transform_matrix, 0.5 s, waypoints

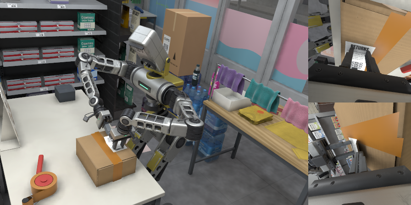R 382 105 123, 6 87 -49, -4 -49 -87, 0. L 389 191 120, -2 -31 -95, 100 -7 0, 33. Base. Camera 1025 1114 956, -59 -66 -46, -78 62 12
right matrix: 0.997 -0.036 0.063 0.382 -0.072 -0.486 0.871 0.105 -0.001 -0.873 -0.488 0.123; gripper: 0.000
left matrix: 0.068 0.997 -0.022 0.389 0.949 -0.071 -0.307 0.191 -0.308 0.000 -0.951 0.120; gripper: 0.033
base: 0.000 0.000 0.000

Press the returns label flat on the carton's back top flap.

right matrix: 0.997 -0.035 0.062 0.382 -0.071 -0.486 0.871 0.108 -0.001 -0.873 -0.488 0.130; gripper: 0.014
left matrix: 0.067 0.997 -0.021 0.389 0.949 -0.071 -0.307 0.191 -0.307 0.000 -0.952 0.116
